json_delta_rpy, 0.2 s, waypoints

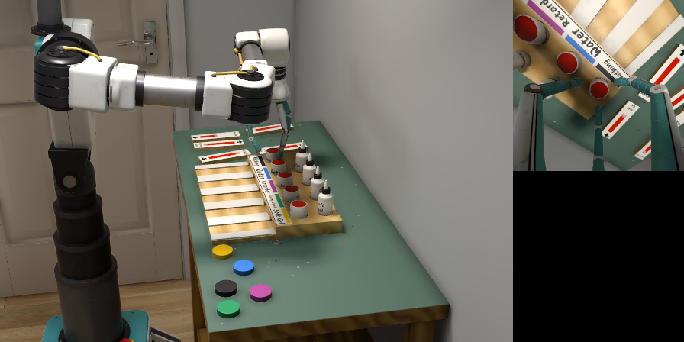R 520 129 69, 0 0 -100, -29 96 0, 68, tips 0 -41 199, 34 20 200, -34 20 200. Base. Camera 316 -1632 842, 8 90 -43, 100 -9 -1

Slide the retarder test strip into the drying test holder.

{"arm": {"position": {"x": 11.3, "y": 3.7, "z": 16.9}, "rotation": {"roll": 0.1, "pitch": -0.3, "yaw": -31.8}, "grip": 0.42, "thumb": {"thumb_x": 0.0, "thumb_y": -2.4, "thumb_z": 0.2}, "index": {"index_x": 2.9, "index_y": 2.0, "index_z": 0.3}, "middle": {"middle_x": -3.3, "middle_y": 1.5, "middle_z": 0.2}}}
